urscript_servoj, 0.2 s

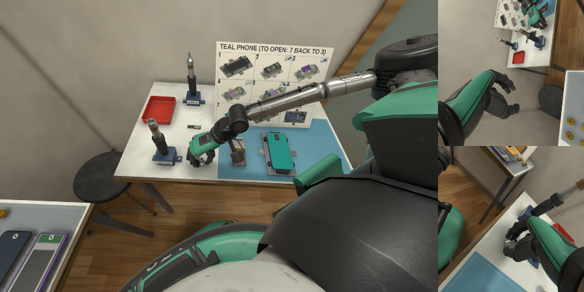R joints 93 71 -122 127 73 -28 -10, 347 -151 815, 0 -1 -100, 40 91 -1, 20, tips 15 29 125, 24 64 126, 6 64 126, -10 41 66, -21 39 60. L joints 52 87 -26 114 111 -68 -58, 458 311 1115, 41 10 -91, -24 97 -1, 32, tips 15 -23 124, 24 -70 125, 6 -71 125, -10 -40 66, -21 -39 59. Torso joints 268. Base. Head -32 51. Camera 106 -40 1310, 45 -33 -83, -53 -85 5
servoj([1.6244, 1.2475, -2.1251, 2.2122, 1.2824, -0.4804, -0.1739]) # right
rq_move(202) # right
set_thumb([0.015, 0.029, 0.125]) # right
set_index([0.024, 0.064, 0.126]) # right
set_middle([0.006, 0.064, 0.126]) # right
set_ring([-0.010, 0.041, 0.066]) # right
set_little([-0.021, 0.039, 0.060]) # right
servoj([0.9089, 1.5148, -0.4583, 1.9940, 1.9404, -1.1827, -1.0078]) # left
rq_move(169) # left
set_thumb([0.015, -0.023, 0.124]) # left
set_index([0.024, -0.070, 0.125]) # left
set_middle([0.006, -0.071, 0.125]) # left
set_ring([-0.010, -0.040, 0.066]) # left
set_little([-0.021, -0.039, 0.059]) # left
set_torso([0.268])
set_base([0.000, 0.000, 0.0000])
set_head([-0.5573, 0.8908])

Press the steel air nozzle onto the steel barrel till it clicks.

rq_move(241) # right
set_thumb([0.016, 0.037, 0.123]) # right
set_index([0.023, 0.061, 0.125]) # right
set_middle([0.006, 0.061, 0.124]) # right
set_ring([-0.010, 0.041, 0.065]) # right
set_little([-0.021, 0.039, 0.059]) # right
rq_move(168) # left
set_index([0.024, -0.071, 0.125]) # left
set_ring([-0.010, -0.041, 0.065]) # left
